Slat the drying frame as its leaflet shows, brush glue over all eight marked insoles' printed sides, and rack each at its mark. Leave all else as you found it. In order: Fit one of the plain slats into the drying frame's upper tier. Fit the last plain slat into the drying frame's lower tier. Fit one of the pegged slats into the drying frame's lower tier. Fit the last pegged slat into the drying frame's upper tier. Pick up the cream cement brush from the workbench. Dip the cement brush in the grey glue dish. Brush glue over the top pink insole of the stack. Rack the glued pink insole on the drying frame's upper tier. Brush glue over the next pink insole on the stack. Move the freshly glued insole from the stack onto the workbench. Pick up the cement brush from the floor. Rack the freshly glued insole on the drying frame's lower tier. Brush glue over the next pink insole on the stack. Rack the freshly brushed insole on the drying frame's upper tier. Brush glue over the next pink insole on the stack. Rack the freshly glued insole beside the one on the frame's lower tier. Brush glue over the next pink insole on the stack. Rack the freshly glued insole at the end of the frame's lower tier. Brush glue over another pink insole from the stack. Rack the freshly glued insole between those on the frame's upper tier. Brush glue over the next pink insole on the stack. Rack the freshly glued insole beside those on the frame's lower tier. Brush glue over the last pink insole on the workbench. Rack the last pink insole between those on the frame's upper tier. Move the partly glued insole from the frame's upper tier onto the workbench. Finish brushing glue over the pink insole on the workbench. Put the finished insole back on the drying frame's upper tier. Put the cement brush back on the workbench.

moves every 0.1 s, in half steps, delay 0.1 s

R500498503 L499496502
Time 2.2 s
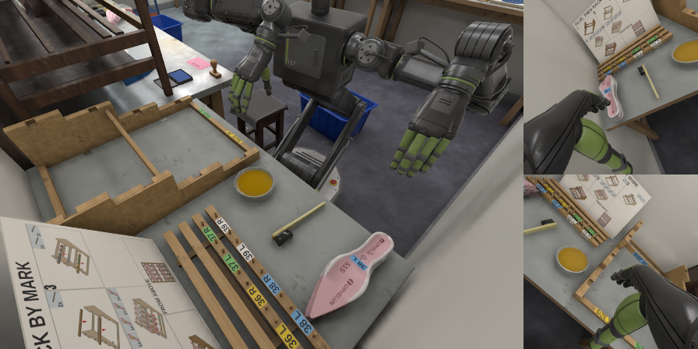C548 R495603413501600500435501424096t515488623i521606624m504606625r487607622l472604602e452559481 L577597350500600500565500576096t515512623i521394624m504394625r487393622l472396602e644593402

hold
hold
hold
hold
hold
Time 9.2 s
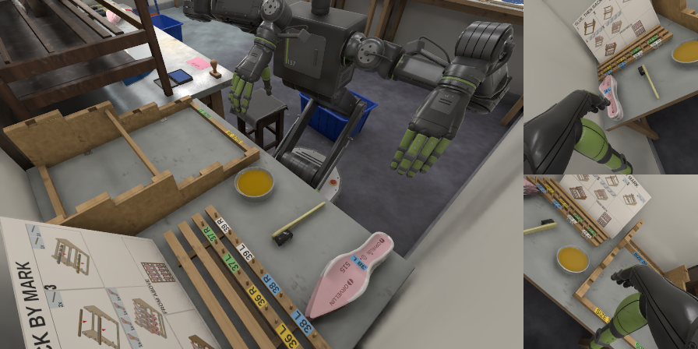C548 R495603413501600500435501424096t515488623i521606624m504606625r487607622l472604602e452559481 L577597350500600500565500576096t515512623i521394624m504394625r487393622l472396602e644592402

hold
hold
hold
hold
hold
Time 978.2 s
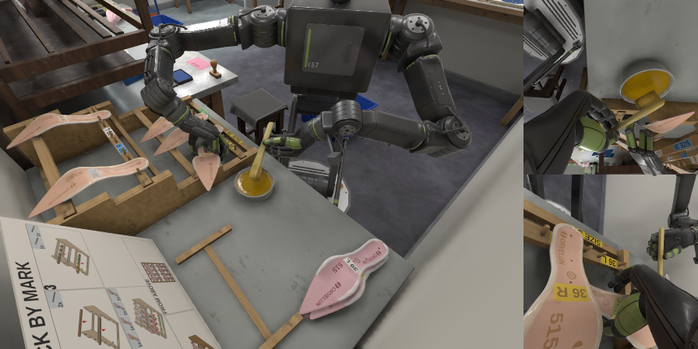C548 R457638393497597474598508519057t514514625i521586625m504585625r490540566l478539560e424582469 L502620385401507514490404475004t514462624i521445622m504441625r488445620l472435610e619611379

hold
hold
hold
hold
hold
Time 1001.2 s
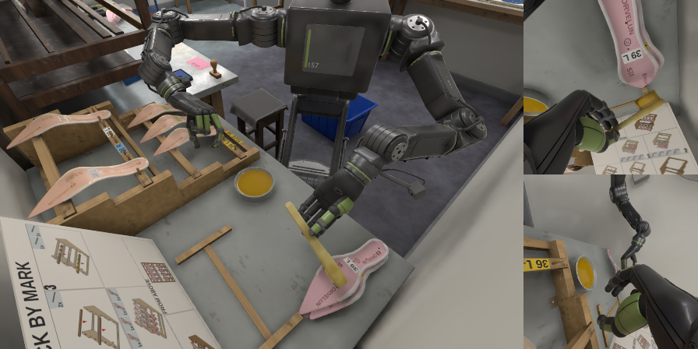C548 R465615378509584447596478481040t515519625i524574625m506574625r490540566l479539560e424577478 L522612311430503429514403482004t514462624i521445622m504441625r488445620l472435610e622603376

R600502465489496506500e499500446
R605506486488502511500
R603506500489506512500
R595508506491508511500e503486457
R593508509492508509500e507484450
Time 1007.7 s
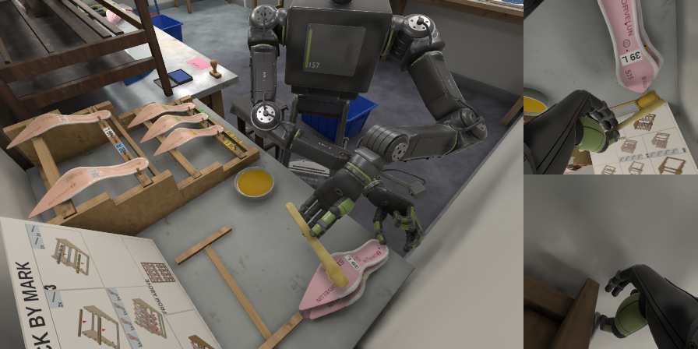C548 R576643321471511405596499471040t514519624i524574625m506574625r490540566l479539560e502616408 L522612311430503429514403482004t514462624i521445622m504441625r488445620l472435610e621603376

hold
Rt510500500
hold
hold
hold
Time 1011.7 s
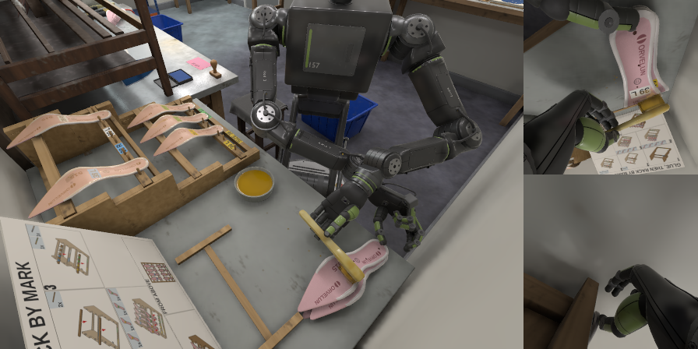C548 R576642321471510405596499471040t515519624i524574625m506574625r490540566l479539560e502616408 L533625315435478427531405501004t513462624i521446622m504441625r488443620l472435610e635616387

L470498543
L457498561
L462498549504500498500
L483496496509500492500
L500494445512500486500
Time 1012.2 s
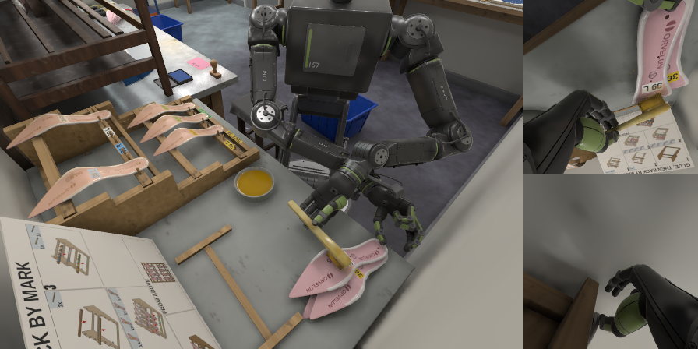C548 R576642321471510405596499471040t515520624i524574625m506574625r490540566l479539560e502616408 L525624323435483426528404498004t513463624i521446622m504441625r488443621l472435610e630620387

Rt510500500 L513494418513498485500
L512496431513500488500e486444464
L491496486509500492500
L466496542504500495500
L452498570503500497500
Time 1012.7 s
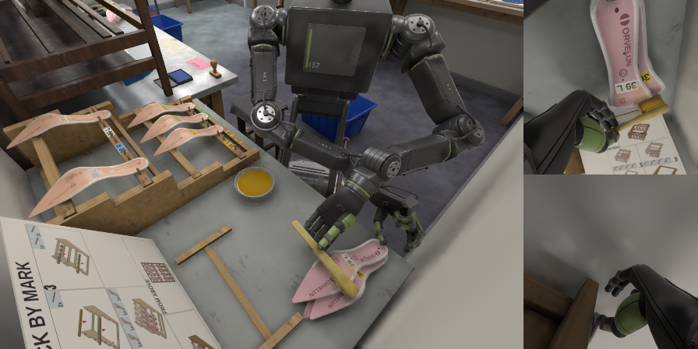C548 R576642321471510405596499471040t515519624i524574625m506574625r490540566l479539560e502616408 L524624314434495425519402489004t513463624i521446622m504441625r488443620l472435610e625611380

L458500564
hold
L499498502
Rt510499500 L506498490
L506498490501500498500
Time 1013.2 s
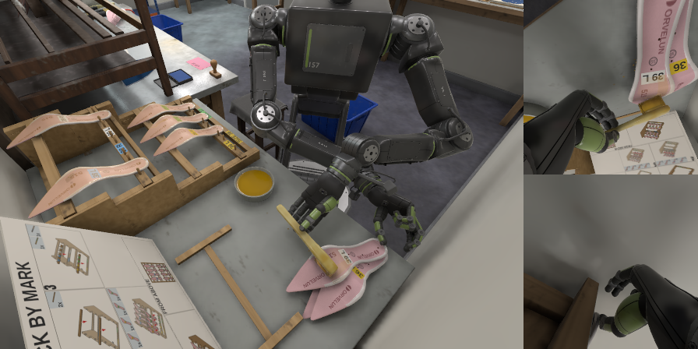C548 R576642321471510405596499471040t515520624i524574625m506574625r490540566l479539560e502616408 L520624321434496425518402489004t513463624i521446622m504441625r488443620l472435610e622613381

L502498494
hold
hold
Rt510500500
hold
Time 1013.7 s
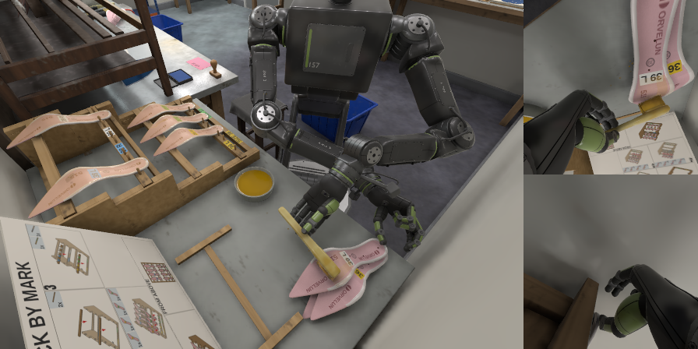C548 R576642321471510405596499471040t515519624i524574625m506574625r490540566l479539560e502616408 L520624320434497425517402489004t513463624i521446622m504441625r488443620l472435610e623613380

hold
Rt509500500
hold
hold
hold
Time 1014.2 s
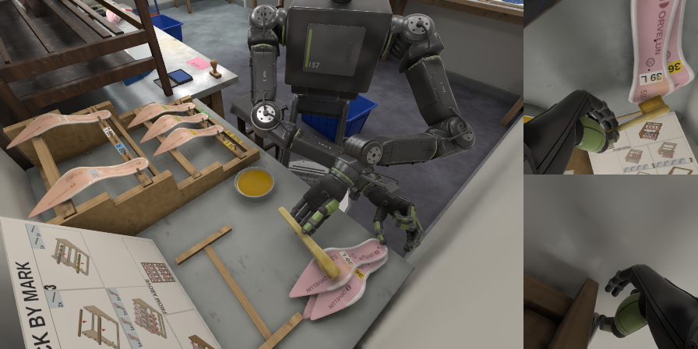C548 R576642321471510405596499471040t515519624i524574625m506574625r490540566l479539560e502616408 L520624320434497425517402489004t513463624i521446622m504441625r488443620l472435610e623613380

hold
hold
Rt509501500
hold
hold
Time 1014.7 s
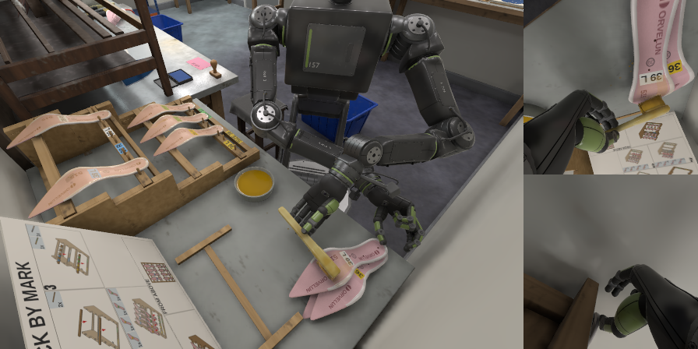C548 R576642321471510405596499471040t515519624i524574625m506574625r490540566l479539560e502616408 L520624320434497425517402489004t513463624i521446622m504441625r488443620l472435610e623613380

hold
hold
hold
hold
hold
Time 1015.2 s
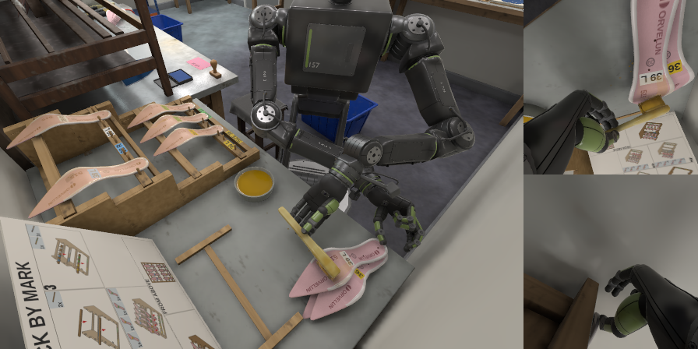C548 R576642321471510405596499471040t515519624i524574625m506574625r490540566l479539560e502616408 L520624320434497425517402489004t513463624i521446622m504441625r488443620l472435610e623613380

Rt508501500
hold
hold
hold
hold
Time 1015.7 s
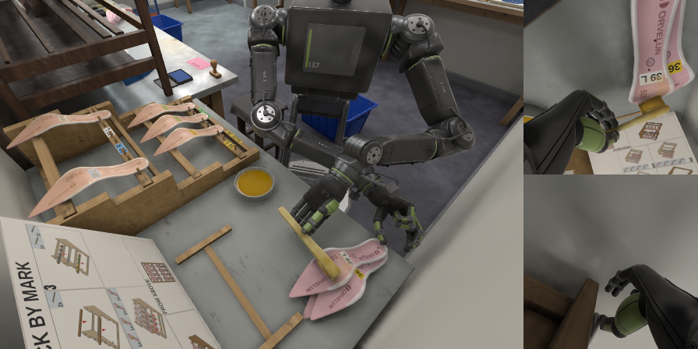C548 R576643321471510405596499471040t514519624i524574625m506574625r490540566l479539560e502616408 L520624320434497425517402489004t513463624i521446622m504441625r488443620l472435610e623613380

hold
hold
hold
hold
Rt509501500
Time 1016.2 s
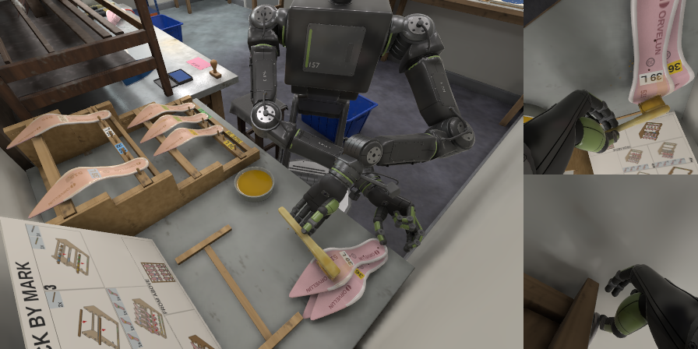C548 R576643321471510405596499471040t514519624i524574625m506574625r490540566l479539560e502616408 L520624320434497425517402489004t513463624i521446622m504441625r488443620l472435610e623613380

hold
hold
hold
hold
hold
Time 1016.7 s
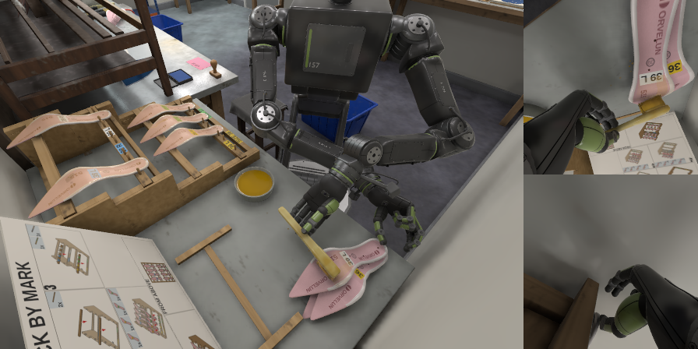C548 R576643321471510405596499471040t514519624i524574625m506574625r490540566l479539560e502616408 L520624320434497425517402489004t513463624i521446622m504441625r488443620l472435610e623613380

hold
hold
hold
hold
hold
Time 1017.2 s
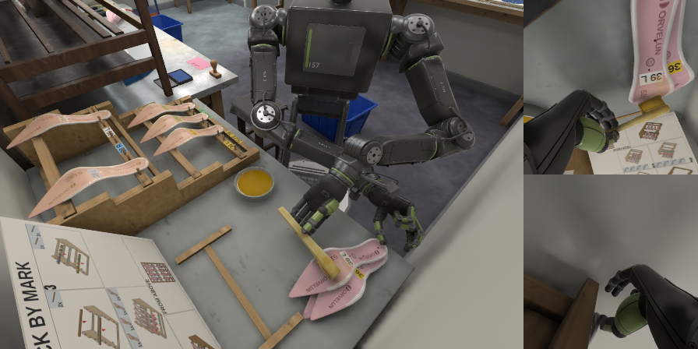C548 R576643321471510405596499471040t514519624i524574625m506574625r490540566l479539560e502616408 L520624320434497425517402489004t513463624i521446622m504441625r488443620l472435610e623613380

hold
hold
hold
hold
hold
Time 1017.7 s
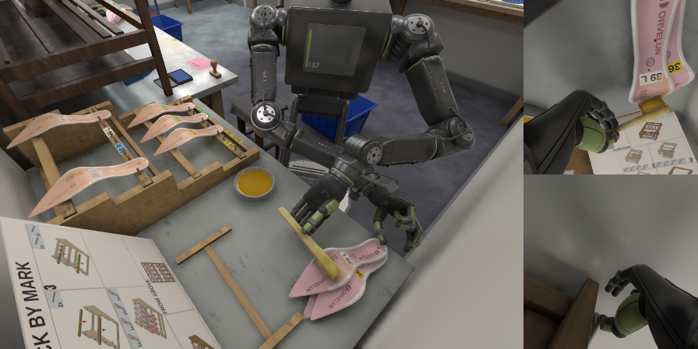C548 R576643321471510405596499471040t514519624i524574625m506574625r490540566l479539560e502616408 L520624320434497425517402489004t513463624i521446622m504441625r488443620l472435610e623613380

R496494502
R493486502
R483486501
R472494502t504500500
R477506502t502498500
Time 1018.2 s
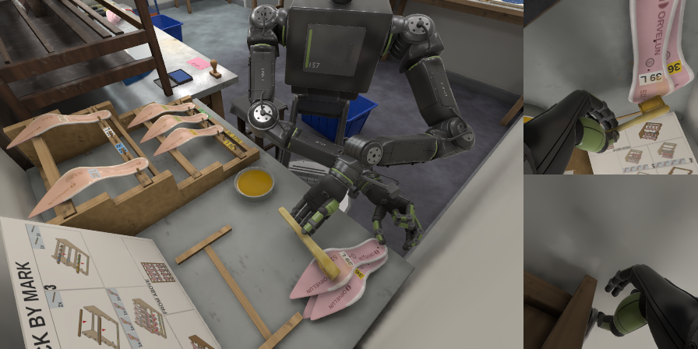C548 R573641321472511405596499471038t520522624i524574625m506574625r490540566l479539560e499615408 L520624320434497425517402488004t513463624i521446622m504441625r488443620l472435610e623613380

R489514501t500497500
R496514502t500497501
R496512502t501496501
hold
Rt505496501 L499500502
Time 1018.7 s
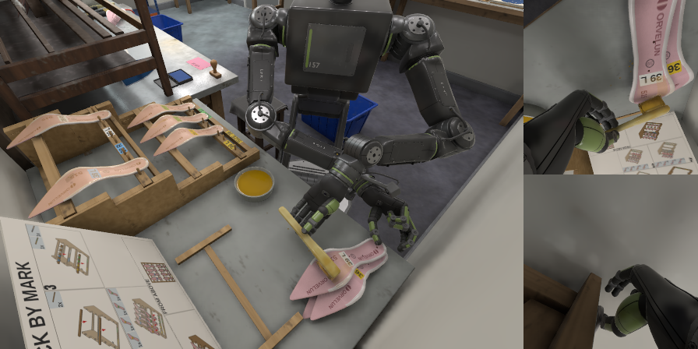C548 R572643321472511405596499471038t513521624i524574625m506574625r490540566l479539560e498616409 L520624320434497425517402489004t513463624i521446622m504441625r488443620l472435610e623613380

Rt506495501
hold
Rt507496500
hold
hold
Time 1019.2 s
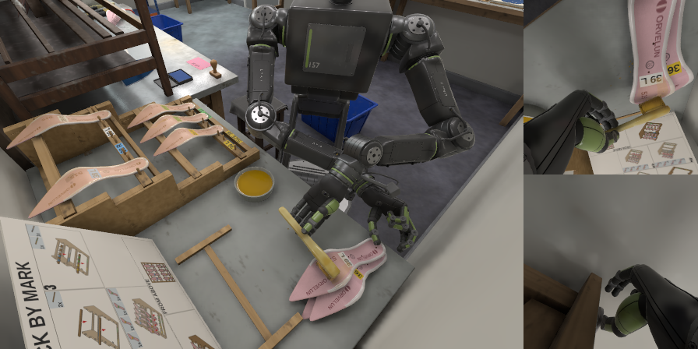C548 R572643321472511405596499471040t513520624i524574625m506574625r490540566l479539560e498616409 L520624320434497425517402489004t513463624i521446622m504441625r488443620l472435610e623613380

Rt508496500
L499498502
hold
Rt508497501
L499498502500502500500
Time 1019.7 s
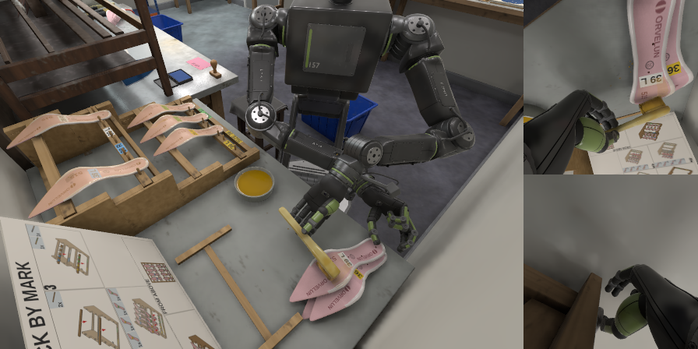C548 R572643321472511405596499471040t513519624i524574625m506574625r490540566l479539560e498616409 L520624320434497425517402489004t513463624i521446622m504441625r488443620l472435610e623613380

R496506502 L504498501496510499500
Rt509497501 L506498505493516499500
R497508500 L494498522494512500500
Rt509498501 L481498540
L476498548500502500500
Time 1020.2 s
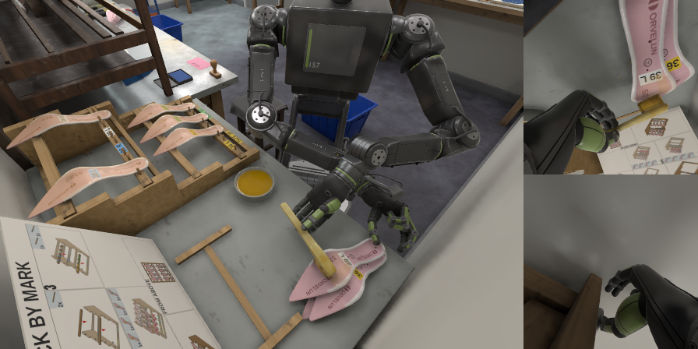C548 R573643321472510405596499471041t513518625i524574625m506574625r490540566l479539560e499616409 L519624324428495431516402491004t513463624i521446622m504441625r488444620l472435610e625613381

R493506502t510499500 L479498543
R494506500 L490502518
Rt510499500 L502500494
L509498484
L508498485
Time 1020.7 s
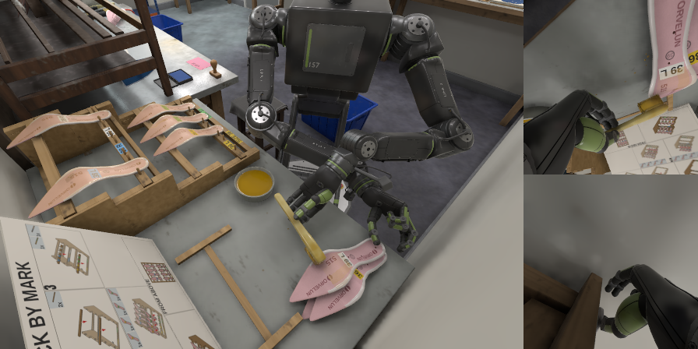C548 R572643321471510405596499471040t513519624i524574625m506574625r490540566l479539560e499616409 L518625327427495431516402491004t513463624i521446622m504441625r488444620l472435610e624614382

Rt511499501 L500498500
L492498512
L489498519
Rt511499500 L491498516
L497500503
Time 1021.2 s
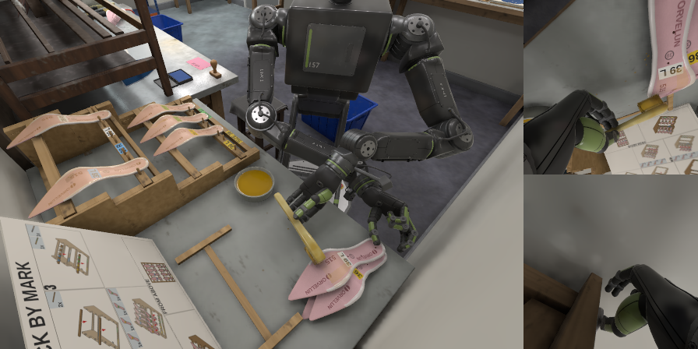C548 R572643321471510405596499471040t513519625i524574625m506574625r490540566l479539560e499616409 L516624329427495431516402491004t513463624i521446622m504441625r488444620l472435610e624615382

L504500490e505488494
L509498484e508488494
Rt512499500 L509498487
L502498501
Rt512500500 L494496513
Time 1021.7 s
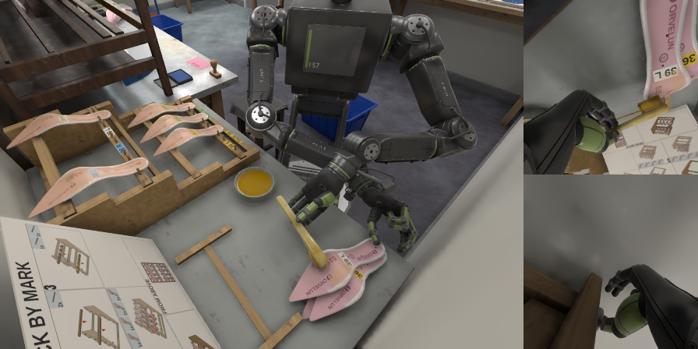C548 R572643321471510405596499471040t513519624i524574625m506574625r490540566l479539560e499616409 L518624327427495431516402491004t513463624i521446622m504441625r488444620l472435610e625613381

L489498519
hold
L510498479
Rt512500500 L530498447499500502500
L539498431
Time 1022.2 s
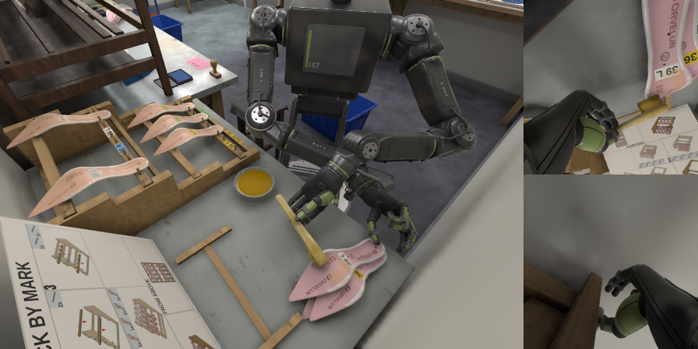C548 R572643321471510405596499471040t513520624i524574625m506574625r490540566l479539560e499616409 L520624323427494431516402491004t513463624i521446622m504441625r488444620l472435610e626613381

L534496440499500502500
Rt513500501 L517494472
L499496504
L491496516
L491498513
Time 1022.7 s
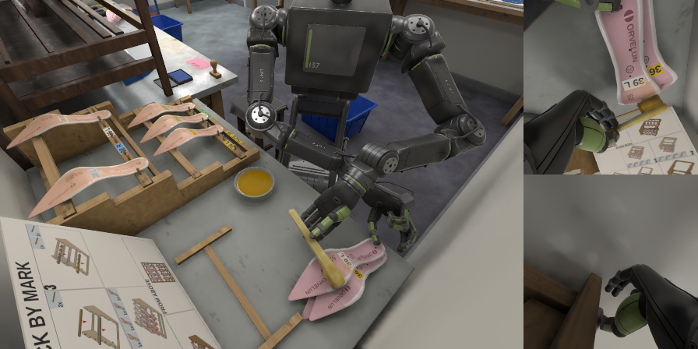C548 R572643321471510405596499471040t514519625i524574625m506574625r490540566l479539560e499616409 L524624317427493432517402492004t513463624i521446622m504441625r488444620l472435610e628611380

L497500503
L502502491
Rt512500500 L508500485
L505498494
Rt512500499 L501498533495500506500
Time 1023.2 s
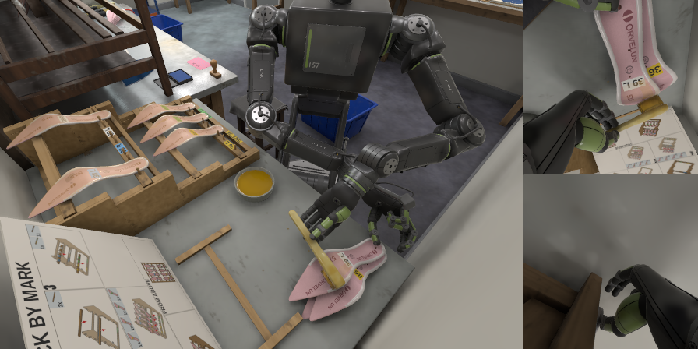C548 R572643321471510405596499471040t514519625i524574625m506574625r490540566l479539560e499616409 L524624316427493432517402492004t513463624i521446622m504441625r488444620l472435610e628610380

L495500570491502511500e524534527
L493504587489502512500e522544535
L493504578488500511500e515546537
Rt512500500 L498504538
L503502503497500503500t501488496
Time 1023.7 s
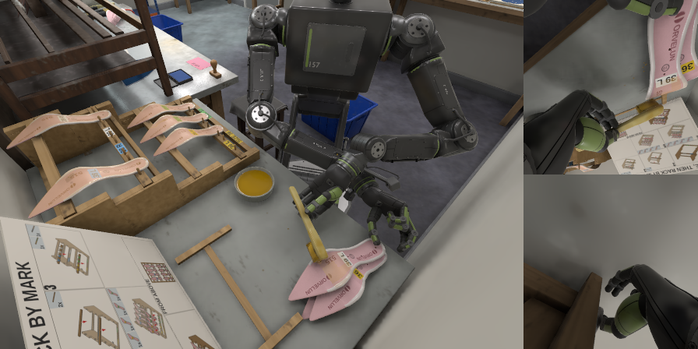C548 R572643321471510405596499471040t514520624i524574625m506574625r490540566l479539560e499616409 L523625333428481433525403500000t514456622i521448621m504441625r488447619l472435610e633620388

hold
hold
Rt512500501 L499498502
hold
hold
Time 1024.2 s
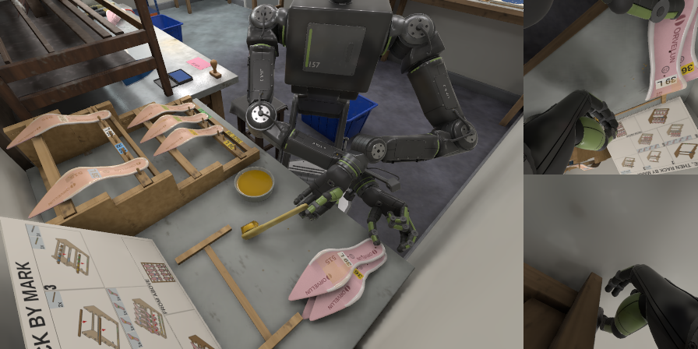C548 R572643321471510405596499471040t514519624i524574625m506574625r490540566l479539560e499616409 L524625332428480433526403500000t513456622i521448621m504441625r489448619l472435610e633620388

R499498502500500500500
hold
Rt511500500
hold
Rt509500500
